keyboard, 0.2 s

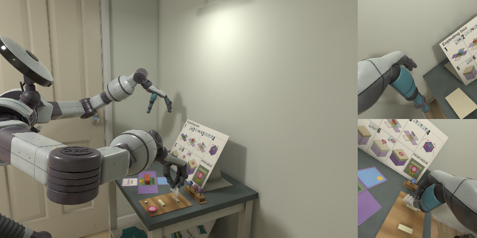R -5 523 1070, 5 100 3, 89 -6 46, 0, tips 22 48 152, 33 67 154, 9 66 154. L -122 301 1680, 0 100 0, -93 0 -36, 119, tips 22 14 152, 30 -130 154, 6 -130 154. Base. Camera 1400, 0 21 98, 100 -2 0

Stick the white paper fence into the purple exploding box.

R> a20 r4 w32 e4
